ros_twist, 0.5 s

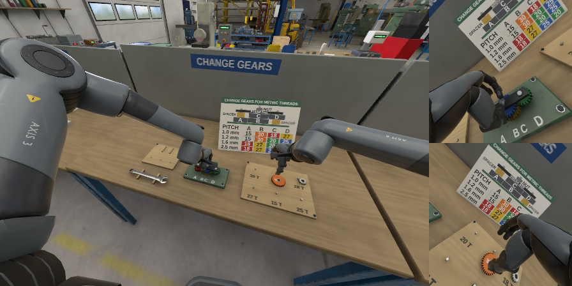R 545 -201 139, 1 0 -100, 100 0 1, 60, tips 17 8 124, 27 85 124, 6 84 125, -13 40 66. L 562 102 62, 2 -1 -100, -99 13 -2, 3, tips 17 -32 107, 25 -59 110, 6 -45 64, -14 -43 57. Base. Head 7 42. Camera 133 10 602, 74 9 -67, 12 -99 0

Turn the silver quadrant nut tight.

right_twist: {linear: {x: 0.000, y: 0.000, z: 0.000}, angular: {x: 0.00, y: 0.00, z: 0.00}}
right_gripper: {position: 0.060}
right_thumb: {thumb_x: 0.000, thumb_y: 0.000, thumb_z: 0.000}
right_index: {index_x: 0.000, index_y: 0.000, index_z: 0.000}
right_middle: {middle_x: 0.000, middle_y: 0.000, middle_z: 0.000}
right_ring: {ring_x: 0.000, ring_y: 0.000, ring_z: 0.000}
left_twist: {linear: {x: 0.001, y: -0.005, z: 0.000}, angular: {x: 0.00, y: 0.00, z: 0.00}}
left_gripper: {position: 0.005}
left_thumb: {thumb_x: -0.006, thumb_y: 0.040, thumb_z: 0.019}
left_index: {index_x: 0.002, index_y: -0.038, index_z: 0.024}
left_middle: {middle_x: 0.000, middle_y: 0.000, middle_z: 0.002}
left_ring: {ring_x: 0.000, ring_y: 0.000, ring_z: 0.000}
cmd_vel: {linear: {x: 0.000, y: 0.000}, angular: {z: 0.002}}
head: {pan: 0.00, tilt: 0.00}
